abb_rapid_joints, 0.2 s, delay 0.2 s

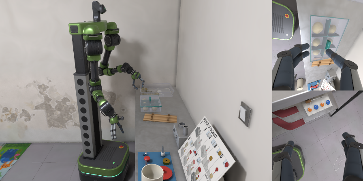R joints 55 -17 109 32 -99 38, 321 -439 803, 32 -28 -91, -16 -96 24, 126, tips 0 -75 146, 12 74 147, -12 74 147. L joints -28 -33 144 -31 -60 -135, 362 140 980, 34 -10 -94, 93 21 31, 44, tips 0 31 145, 12 -30 147, -12 -30 147. Torso joints 672. Base. Camera 764 -1733 1672, -21 91 -36, 97 22 -1
T_ROB_R: MoveAbsJ [54.8,-16.6,109.2,31.6,-99.4,38.4], vmax, fine, tool0;
T_ROB_R: g_MoveTo 126.1;
T_ROB_R: Set_thumb [0.0,-74.9,145.6];
T_ROB_R: Set_index [11.5,73.7,146.7];
T_ROB_R: Set_middle [-11.5,73.7,146.7];
T_ROB_L: MoveAbsJ [-27.6,-33.3,144.2,-31.2,-60.3,-134.7], vmax, fine, tool0;
T_ROB_L: g_MoveTo 43.7;
T_ROB_L: Set_thumb [0.0,30.7,145.4];
T_ROB_L: Set_index [11.5,-30.2,146.8];
T_ROB_L: Set_middle [-11.5,-29.9,146.8];
Set_torso [672.2];
Set_base [0.0,0.0,0.0];

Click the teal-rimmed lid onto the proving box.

Stop;
